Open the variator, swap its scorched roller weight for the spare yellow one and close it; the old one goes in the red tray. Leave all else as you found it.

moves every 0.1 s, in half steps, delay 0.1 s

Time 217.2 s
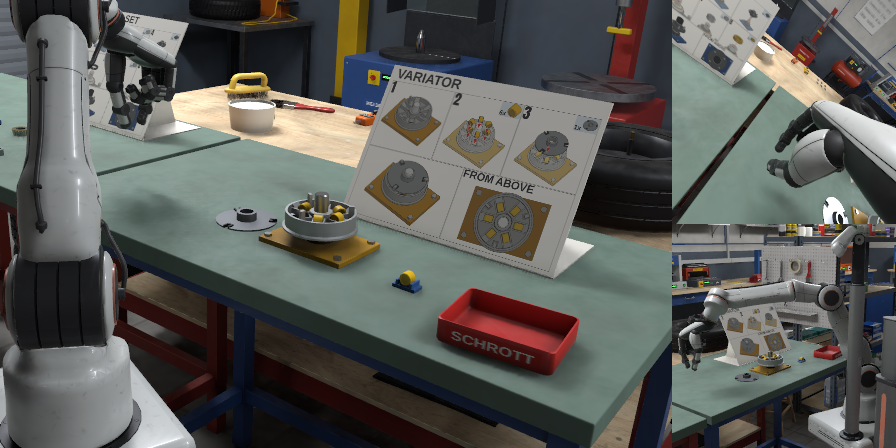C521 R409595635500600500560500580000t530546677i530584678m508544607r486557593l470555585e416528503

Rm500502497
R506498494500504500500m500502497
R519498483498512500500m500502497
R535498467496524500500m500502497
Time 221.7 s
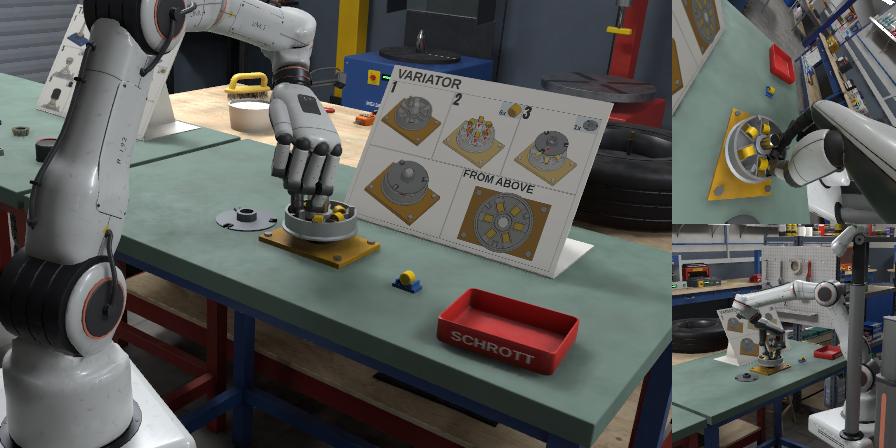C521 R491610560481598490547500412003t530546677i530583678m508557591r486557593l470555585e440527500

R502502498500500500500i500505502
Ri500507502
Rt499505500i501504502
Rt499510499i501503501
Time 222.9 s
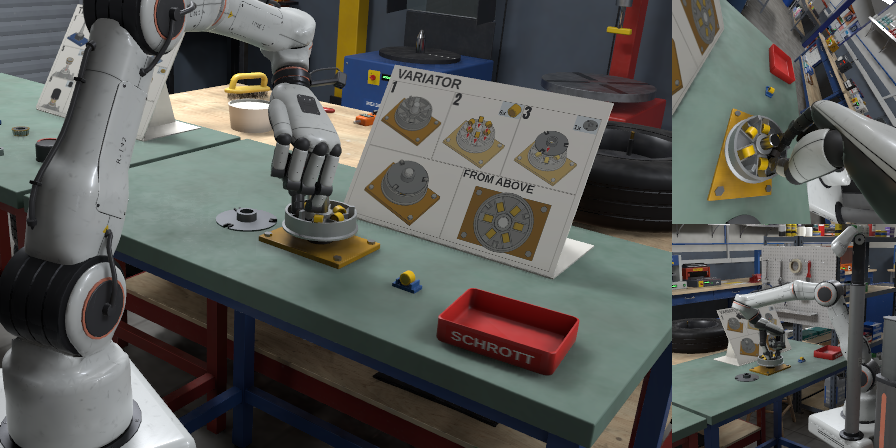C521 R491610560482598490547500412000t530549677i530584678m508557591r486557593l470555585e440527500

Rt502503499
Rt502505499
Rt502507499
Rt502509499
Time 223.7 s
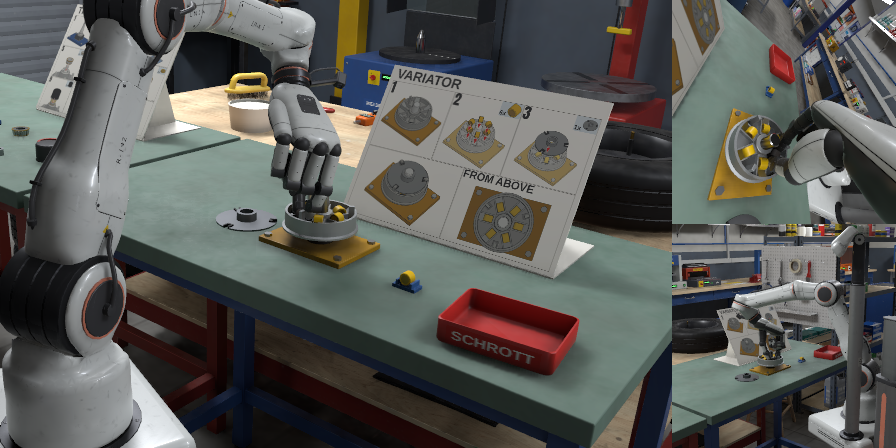C521 R491610560482598490547500412000t532550676i529584678m508557591r486557593l470555585e440527500

Rt499492500i501506502
Rt498491502i501505502
Rt498498502i501504502
Rt499506501
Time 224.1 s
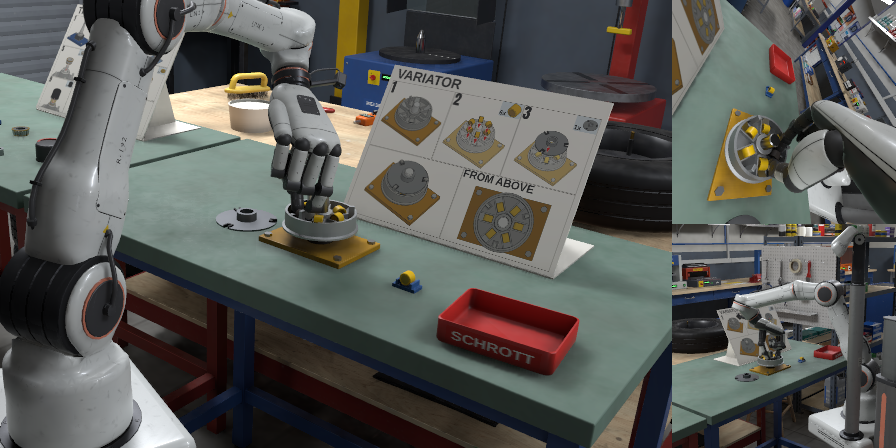C521 R491610560482598490547500412004t531545675i529584677m508557591r486557593l470555585e440527500

Rt500505502i501505502
Rt501505501i501506502
Rt501500500i501507502
Ri501508502
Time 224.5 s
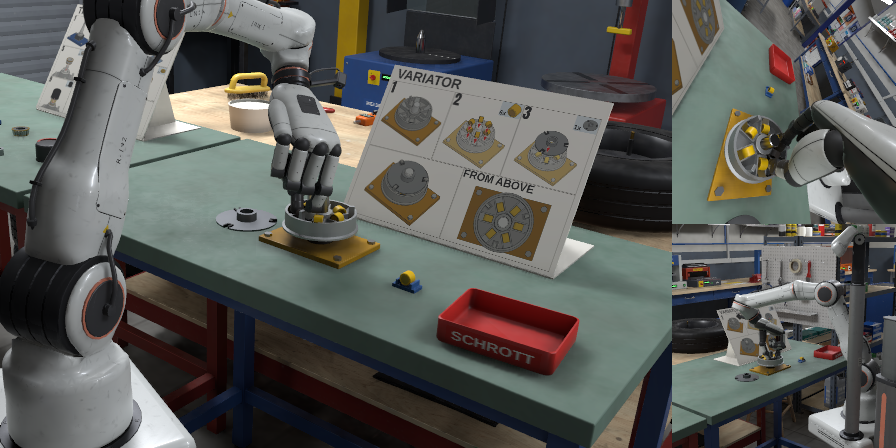C521 R491610560482598490547500412002t530547678i530584678m508557591r486557593l470555585e440527500

hold
R502500496t500499500i501509502
R504494496i501509501
R504488496i500508501
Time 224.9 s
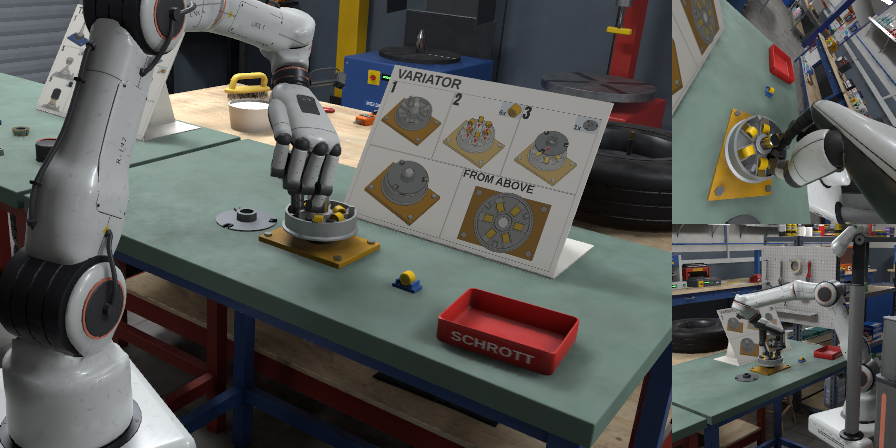C521 R491610560482598490547500412002t531547677i530584678m508557591r486557593l470555585e440527500

R504484496
R504484496i499505501
R502488498i499502501
R500494498i500498501
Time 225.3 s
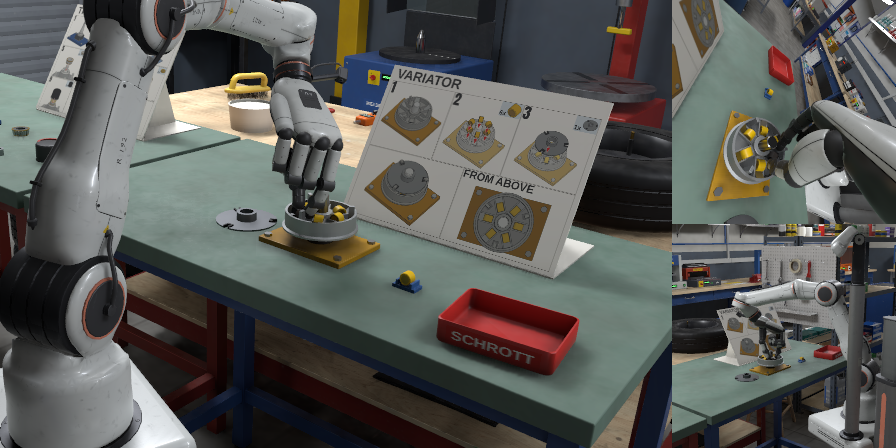C521 R492607560482598490547500412005t531547677i530589679m508557591r486557593l470555585e440527500

Ri500493499
Ri501490498
hold
Rt499499500i500499499
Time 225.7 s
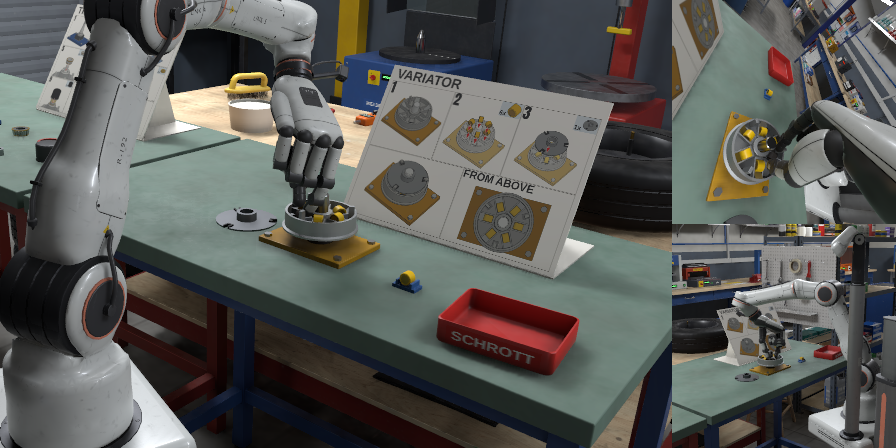C521 R492607560482598490547500412002t531547677i529584678m508557591r486557593l470555585e440527500

Ri500503500
hold
hold
hold
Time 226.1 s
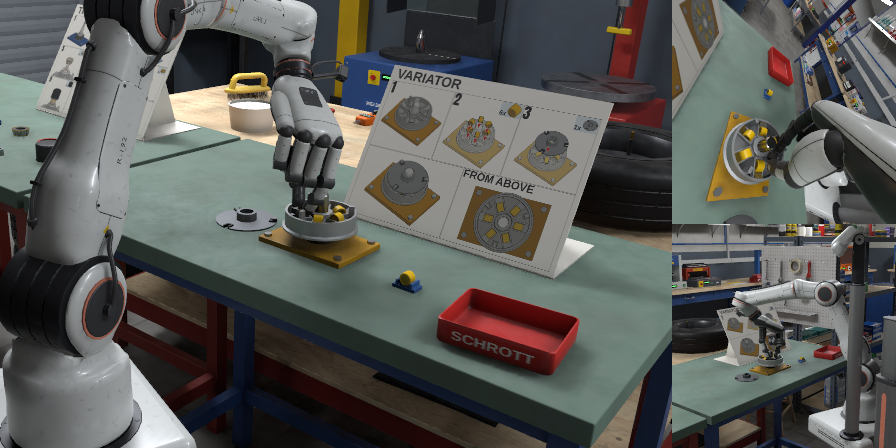C521 R492607560482598490547500412003t530546677i530584678m508557591r486557593l470555585e440527500

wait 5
R498504496
R498510496
R498512498
R498510498
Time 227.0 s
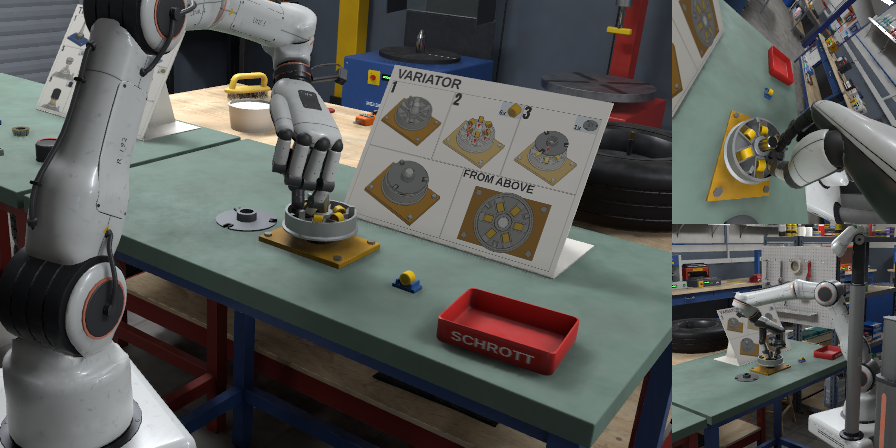C521 R492608560482598490547500412003t530546677i530584678m508557591r486557593l470555585e440527500

R498508498
R500506496i500501501
Ri500502501
hold
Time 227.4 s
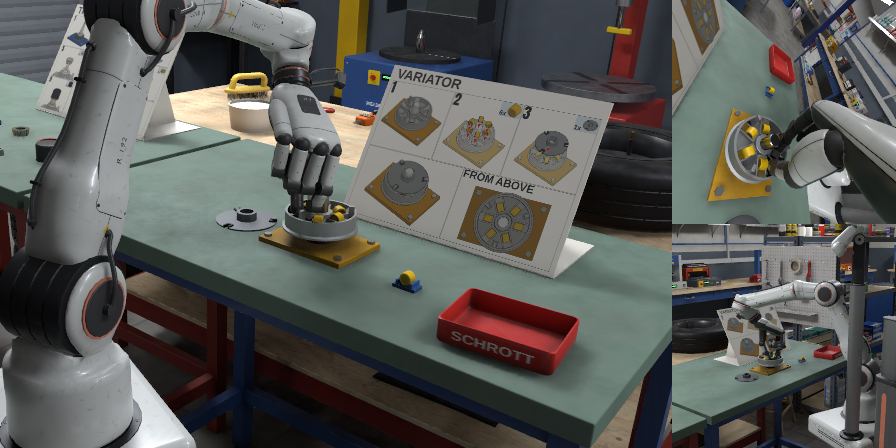C521 R491610560482598490547500412003t530546677i530583678m508557591r486557593l470555585e440527500

Ri500504501
R502502498i501506501
Rt500502500
Rt500505500i501493498
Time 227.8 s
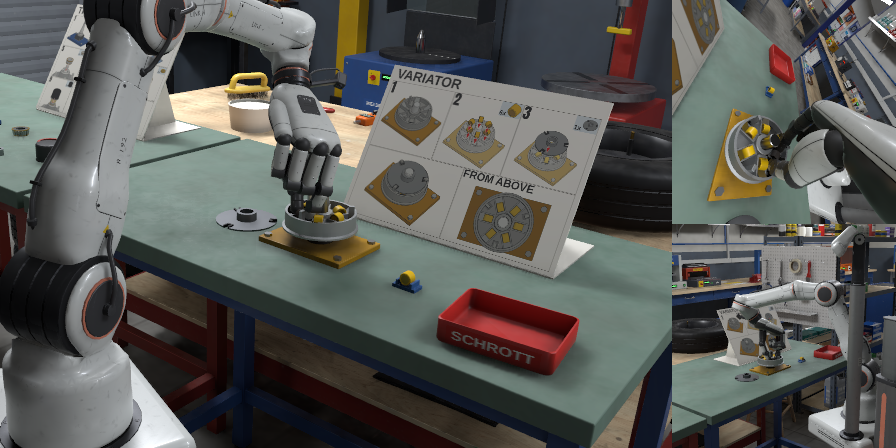C521 R491610560482598490547500412003t530546677i530584678m508557591r486557593l470555585e440527500

R502502498i500493499
hold
Rt499505500
Rt499508500
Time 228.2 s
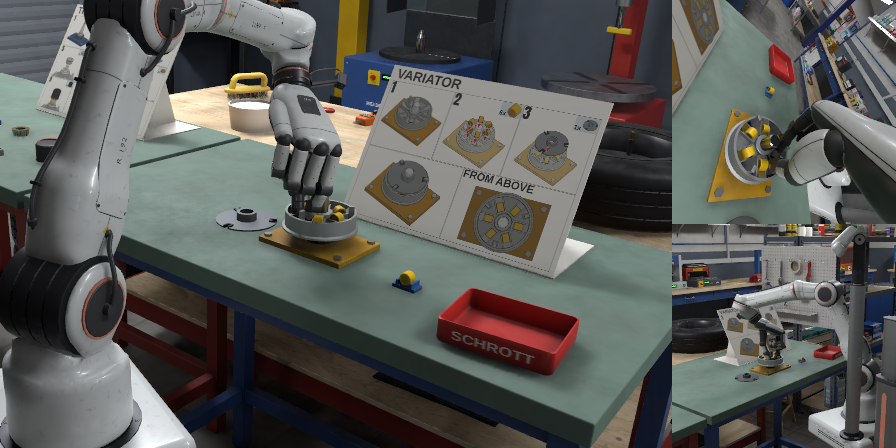C521 R492610560482598490547499412000t530548677i530581678m508557591r486557593l470555585e440528500

Rt502510499
Rt502511498
Rt502510497
Rt502506498
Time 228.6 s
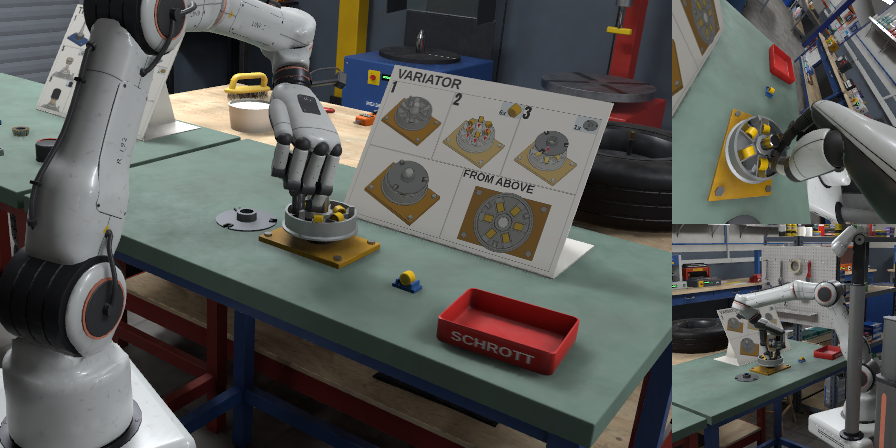C521 R491610560482598490547500412000t530550678i530582678m508557591r486557593l470555585e440528500

Rt501502498
Rt501499498i500494498
Rt501499498
Rt502502498
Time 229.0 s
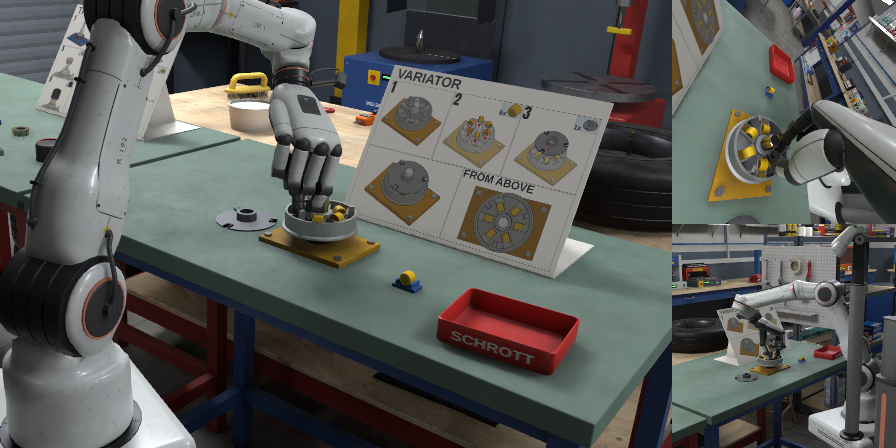C521 R492610560482598490547500412000t530548677i530582678m508557591r486557593l470555585e440528500

R500500498t502505499
R500496500t502508500
R500490500t502505501
R500482498
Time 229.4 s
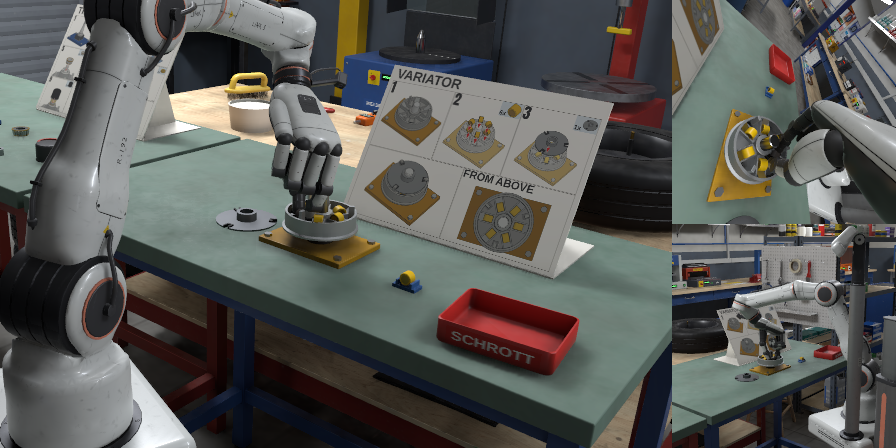C521 R492610560482598490547500412000t531549677i530582678m508557591r486557593l470555585e440528500

R500474498t501507500i500494499
R500462498t501509498
R502454496t501511497i500494498
R502454496t501505498
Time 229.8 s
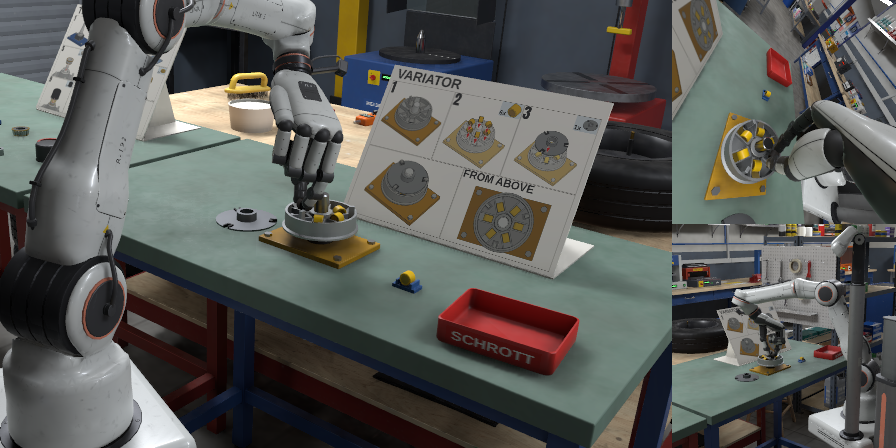C521 R492603560482598490547500412000t532550679i531582679m508557591r486557593l470555585e440527500

R500464498t500501498i500493498
R500480498t500498498
hold
Rt497504500
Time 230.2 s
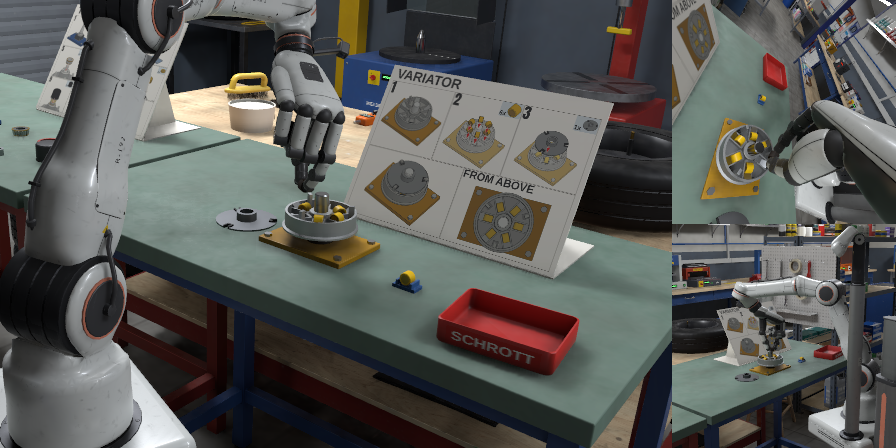C521 R492597560482598490547500412000t533547677i531580678m508557591r486557593l470555585e440527499

Rt494509500i500496499
Rt494507501i500495499
Rt498511499
R510498486502496500500t503513497
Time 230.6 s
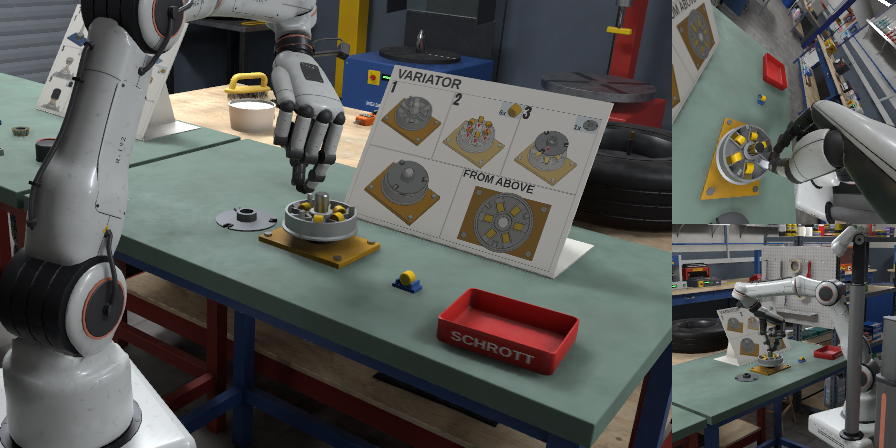C521 R492597560482598490547500412000t526548679i532580679m508557591r486557593l470555585e440527499

R525498473504490500500t502511496
R541498453506482498500t502505497
R556498438506474496500
R564498430508470496500
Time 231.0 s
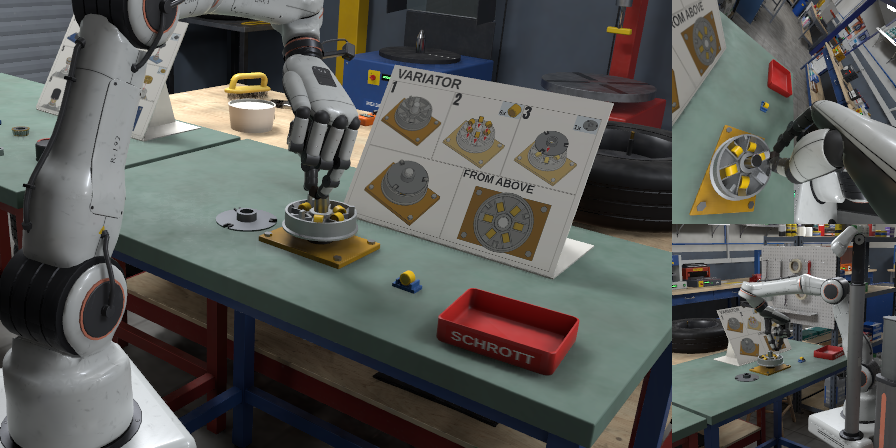C521 R499597553483598491556502417000t528549678i532581679m508557591r486557593l470555585e439525494

R566500428508468496500
R568502426508468494500
R570506426506468492500
R570510426504468492500
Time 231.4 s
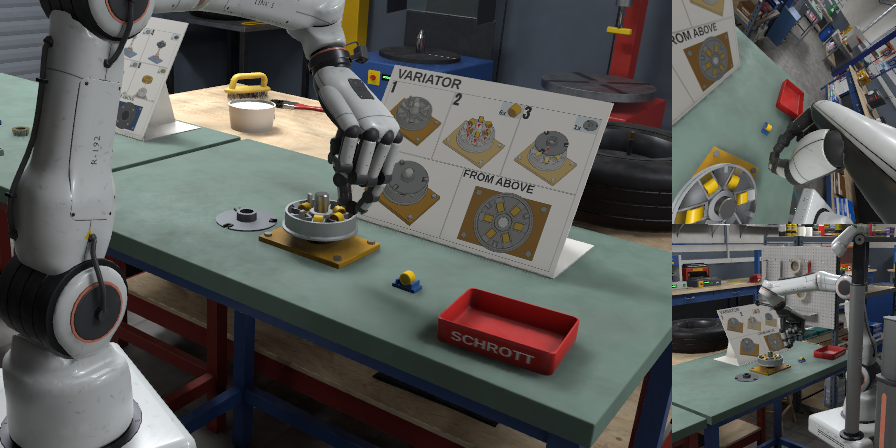C521 R514598538486599493574506433000t528548678i532580679m508557591r486557593l470555585e434520480

R568512426504468492500
R568512426504468492500
R568512426506468492500
R568512426506468492500
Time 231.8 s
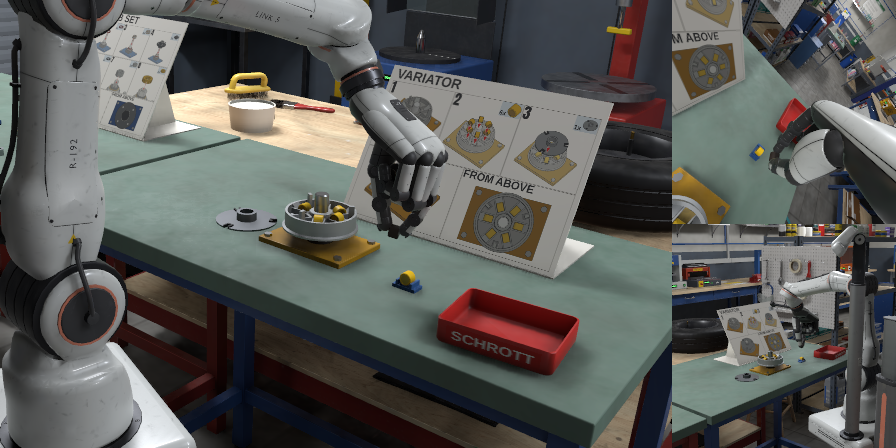C521 R529602523490599494588506454000t528548678i532580679m508557591r486557593l470555585e429519470

R570512424504468492500
R568514426504468492500
R568514428504468492500
R568512426506468492500
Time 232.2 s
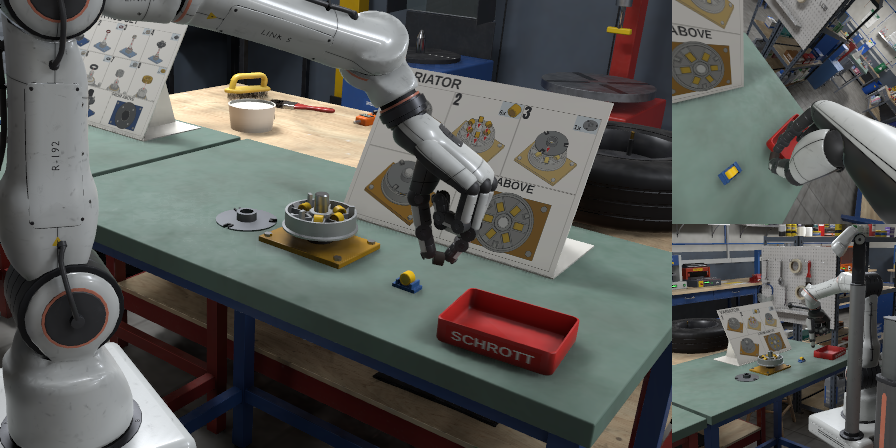C521 R544606507493600495597506477000t528548678i532580679m508557591r486557593l470555585e425519466

R568514426506468492500
R568514428504470490500
R564512432504472490500
R554508441504476492500
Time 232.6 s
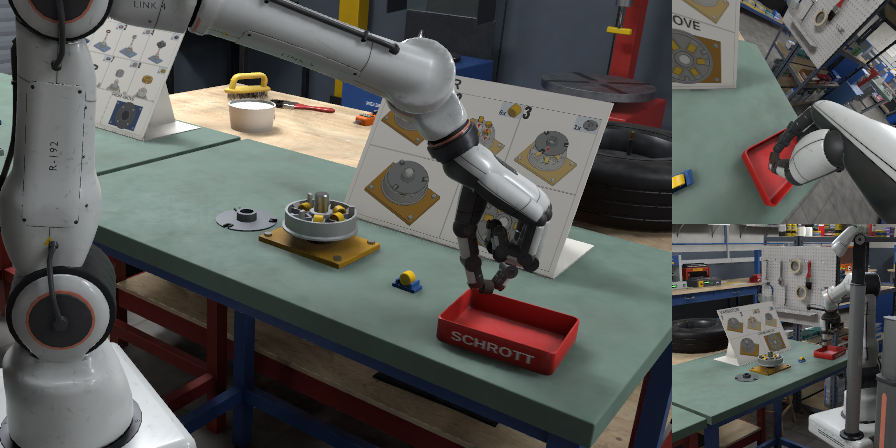C521 R558609494496600498600504498000t528548678i532580679m508557591r486557593l470555585e429519466

R537506457502484494500
R521502475500492496500
R506500490
R500498498500500498500
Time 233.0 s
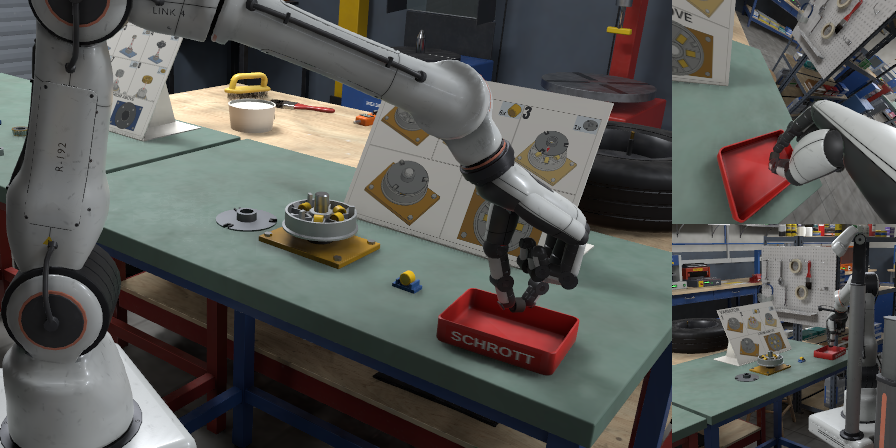C521 R567610485499600500599501512000t528548678i532580679m508557591r486557593l470555585e435519466

R500500500500500498500
hold
hold
R498510500
